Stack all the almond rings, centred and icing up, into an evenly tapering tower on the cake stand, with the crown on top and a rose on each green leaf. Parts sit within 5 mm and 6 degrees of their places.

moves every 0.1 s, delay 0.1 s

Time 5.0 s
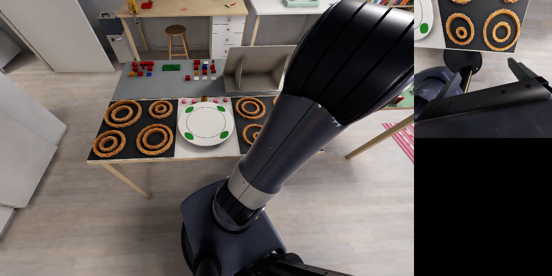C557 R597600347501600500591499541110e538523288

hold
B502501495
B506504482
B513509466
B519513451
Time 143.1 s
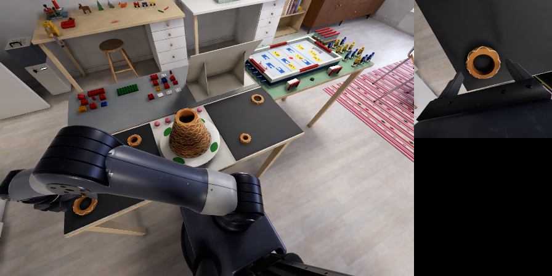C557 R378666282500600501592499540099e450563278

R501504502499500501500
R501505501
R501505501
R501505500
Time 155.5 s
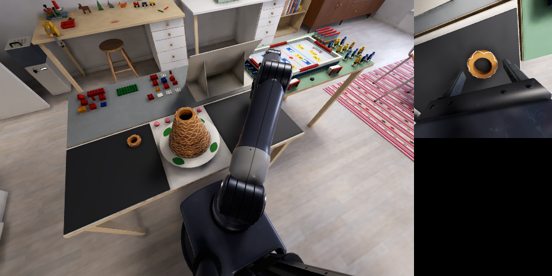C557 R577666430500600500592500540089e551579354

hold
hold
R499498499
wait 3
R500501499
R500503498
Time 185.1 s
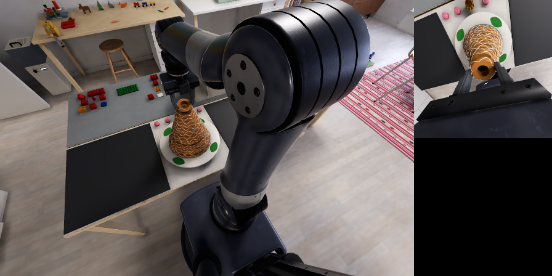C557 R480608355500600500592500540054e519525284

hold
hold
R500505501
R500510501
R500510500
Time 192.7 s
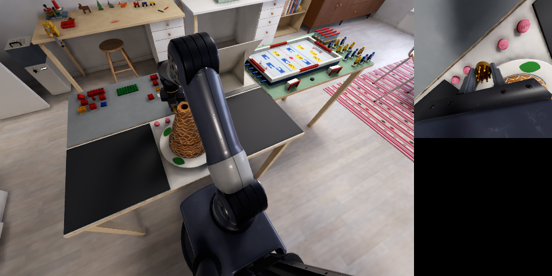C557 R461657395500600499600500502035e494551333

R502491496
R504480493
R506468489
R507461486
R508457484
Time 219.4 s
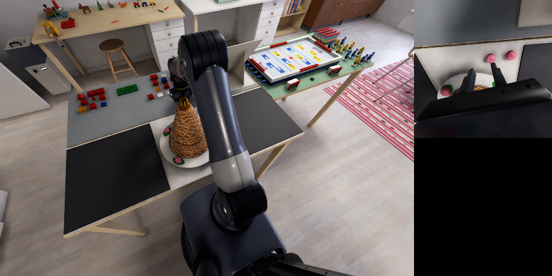C557 R473659400500600499579500562038e499551334

R512516503500492500500
R506507501
R502502500
hold
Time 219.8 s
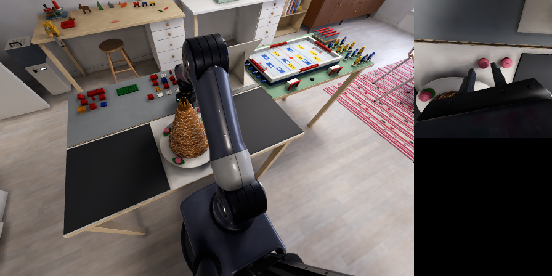C557 R477665402500600499572500569038e500554339

hold
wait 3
R501498498
hold
R500499499
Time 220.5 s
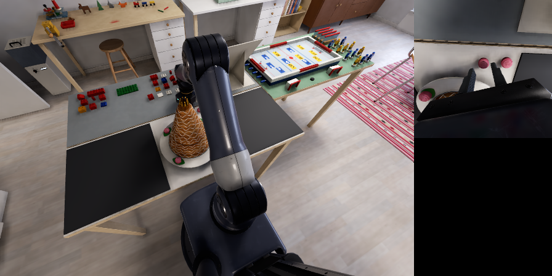C557 R477665401501600499572500569038e500554339

hold
hold
R502505500500499500500
R503511500
R503514500
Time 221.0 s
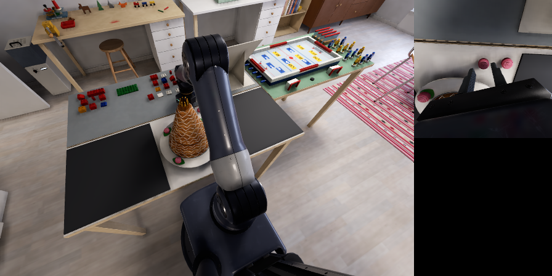C557 R477667402501600499572500570038e500555339

R502512499501500500500
R501508499
R500504499
R500501500500500501500
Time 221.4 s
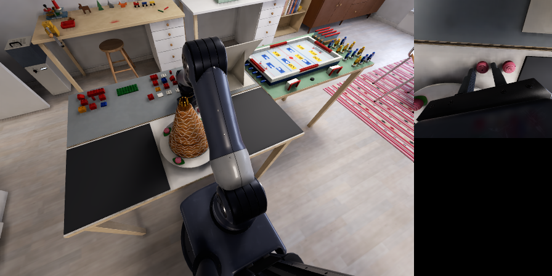C557 R478671402501600500572499570038e500557341

hold
hold
R501499499500500500497
hold
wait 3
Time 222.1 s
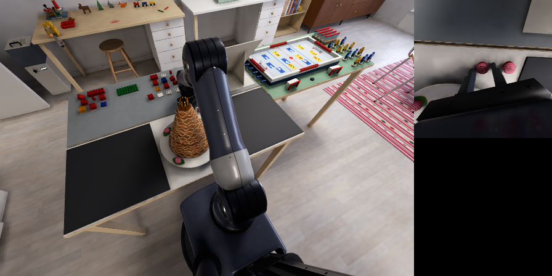C557 R478672402500600500572500570038e500557341

hold
R500499499500500500497
hold
R500499499500500500497
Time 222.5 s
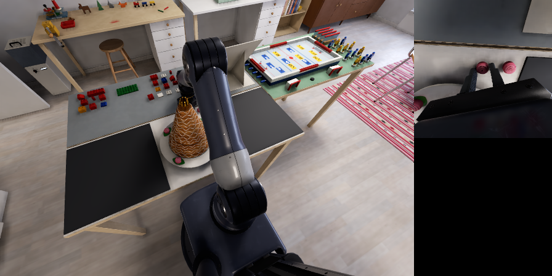C557 R477672402500600500572500570032e500557341

hold
R501499500501500500497
hold
R501499499500500500500
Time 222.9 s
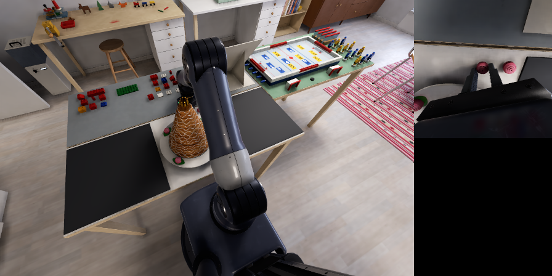C557 R477671402500600500572500570027e500557341

hold
hold
R501492499
R500484499500501500500
R500479499500501500497
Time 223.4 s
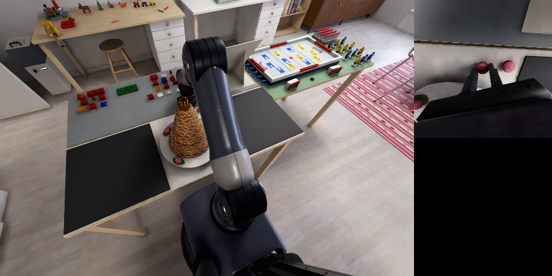C557 R477669402500600500572500569027e500556340

R501478499
R501479500500500501500
R501483500
R501490499
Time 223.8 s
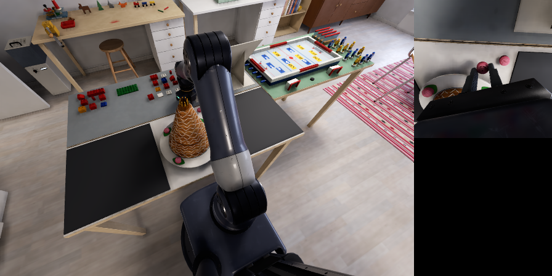C557 R477660402500600500572500569027e501552337

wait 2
R500499500
R502499500
R510499498500498500500
R521499496500497500500
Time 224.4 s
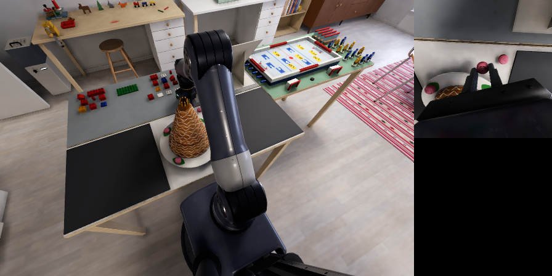C557 R478659402500600500572500569027e502551336

R534499494500496500500
R543499491500494500500
R548498487500493500500
R548498482500494500500
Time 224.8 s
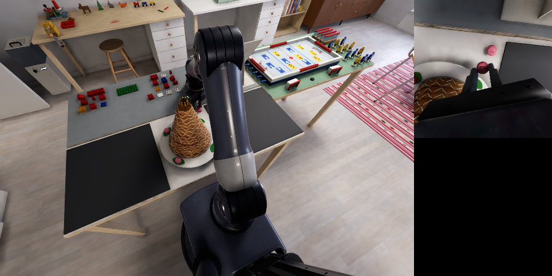C557 R491659399500600500568500574027e509548335

R546499475500494500500
R541499469500493500500
R532498461500493499500
R524498454500494499500
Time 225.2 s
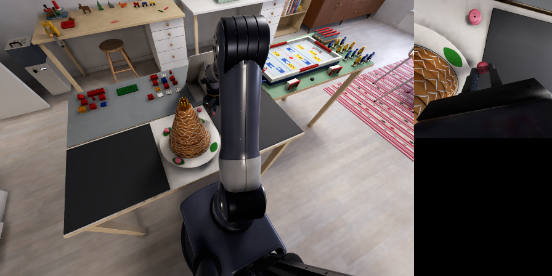C557 R511659389499600500560500580027e518541328

R512499450500494500500
R503499449500494500500
R494499449500494499500
R488499450499493499500
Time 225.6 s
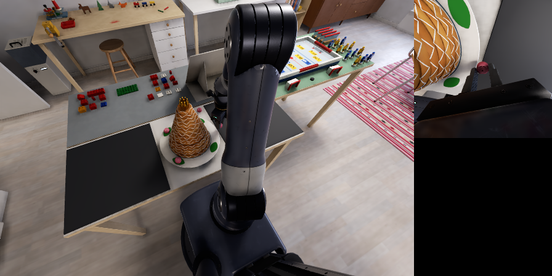C557 R517659369500600501552500585027e521534315

R486499455499493500500
R486500463500494500500
R489500473500495500500
R492500482499496500500
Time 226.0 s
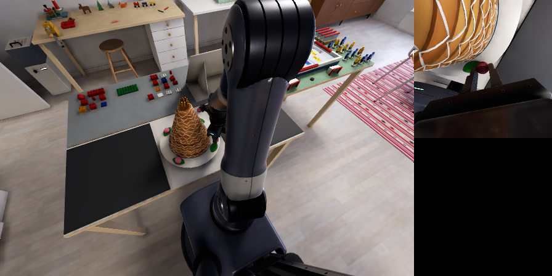C557 R511659349501600501543499590027e519529303

R496500491
hold
hold
hold
hold
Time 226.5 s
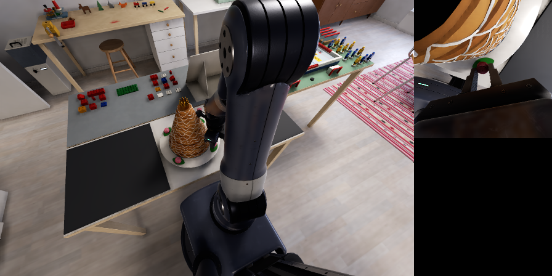C557 R509659344501600500540500592027e518529301

hold
R500500501
hold
R500500500
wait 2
R502506499
R503511498500500501500
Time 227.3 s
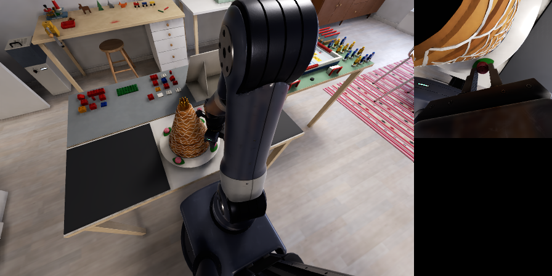C557 R509659345501600500540500592027e518529301

R502510498
R501506499
hold
hold
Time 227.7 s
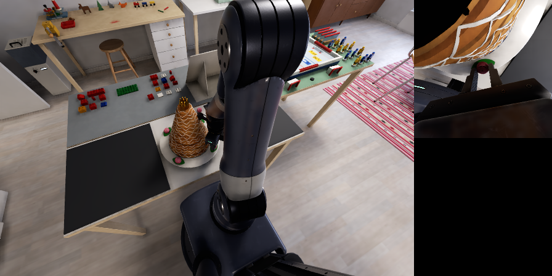C557 R509663344500600500540500592027e518530305

hold
R501500500501500500511
hold
hold
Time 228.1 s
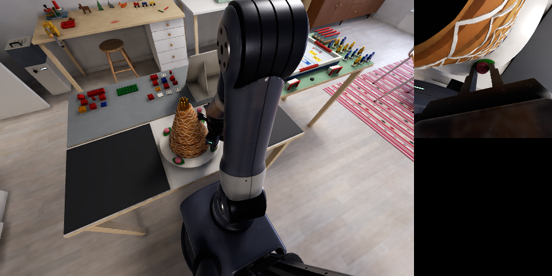C557 R509664344500600501540500592035e518530305

hold
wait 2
R500489500
R500480502
R503481516500497500500
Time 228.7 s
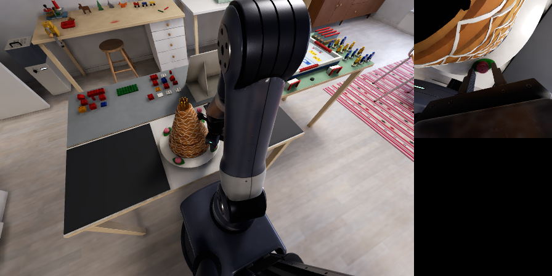C557 R509662344500600501540500592038e518529303

R506487533499493500504
R506493543499489500500
R504498547500486500500
R500502547500486500500
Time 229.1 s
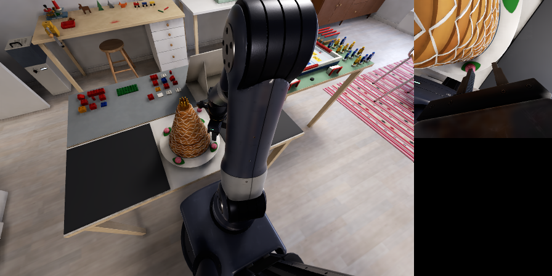C557 R511656357500600500531500595042e519530305

R496504548500486500500
R492506546501486500500
R489508546501485500500
R485509543500486500500
